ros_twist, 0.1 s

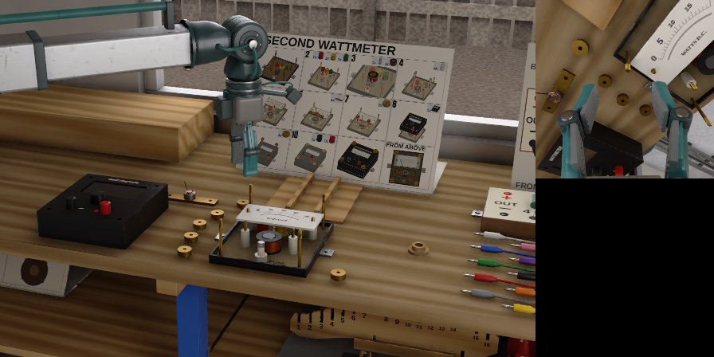R 774 536 120, 0 0 -100, 56 -83 0, 55. Base. Camera 1167 -916 702, -22 90 -38, 97 24 1

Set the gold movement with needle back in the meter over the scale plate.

twist: {linear: {x: -0.232, y: 0.131, z: -0.043}, angular: {x: -0.03, y: -0.07, z: 1.13}}
gripper: {position: 0.037}
cmd_vel: {linear: {x: 0.000, y: 0.000}, angular: {z: 0.00}}
